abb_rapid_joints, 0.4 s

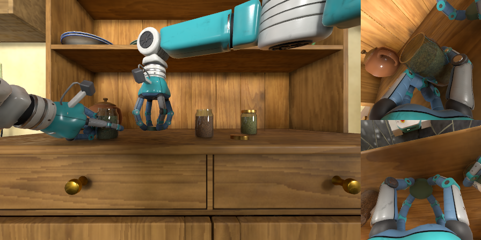R joints 117 16 -80 55 109 -94 31, 512 49 894, -1 0 -100, 84 54 -1, 39, tips 0 -26 122, 26 0 122, 0 27 122, -27 0 122. L joints -56 145 53 131 -4 -52 -142, 531 196 889, 91 -32 -25, -33 -95 1, 40, tips 0 55 124, -17 0 75, 0 1 116, 13 0 96. Torso joints 251. Head -3 0. Camera 169 -4 910, 100 -5 0, -5 -100 0
T_ROB_R: MoveAbsJ [117.1,15.6,-79.6,54.8,108.8,-93.9,31.5], vmax, fine, tool0;
T_ROB_R: g_MoveTo 39.3;
T_ROB_R: Set_thumb [0.0,-25.7,121.6];
T_ROB_R: Set_index [26.2,0.0,121.9];
T_ROB_R: Set_middle [0.0,27.0,121.7];
T_ROB_R: Set_ring [-26.6,0.0,121.9];
T_ROB_L: MoveAbsJ [-55.8,144.5,52.9,130.8,-4.5,-52.2,-141.6], vmax, fine, tool0;
T_ROB_L: g_MoveTo 40.3;
T_ROB_L: Set_thumb [0.0,54.7,124.2];
T_ROB_L: Set_index [-16.6,0.0,75.4];
T_ROB_L: Set_middle [0.0,1.0,116.2];
T_ROB_L: Set_ring [13.1,0.0,95.6];
Set_torso [251.2];
Set_head [-2.6,-0.1];

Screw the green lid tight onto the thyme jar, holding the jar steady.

T_ROB_R: MoveAbsJ [120.2,10.2,-78.7,42.9,108.9,-97.8,27.2], vmax, fine, tool0;
T_ROB_R: g_MoveTo 24.3;
T_ROB_R: Set_thumb [0.0,7.0,100.8];
T_ROB_R: Set_index [-17.7,0.0,88.0];
T_ROB_R: Set_middle [0.0,-17.0,88.7];
T_ROB_R: Set_ring [17.4,0.0,87.9];
T_ROB_L: MoveAbsJ [-56.6,144.8,52.9,130.6,-5.5,-52.7,-141.1], vmax, fine, tool0;
T_ROB_L: g_MoveTo 25.3;
T_ROB_L: Set_thumb [0.0,21.2,121.3];
T_ROB_L: Set_index [-17.2,0.0,79.2];
T_ROB_L: Set_middle [0.0,15.5,101.4];
T_ROB_L: Set_ring [20.9,0.0,78.8];
Set_head [-2.6,0.0];
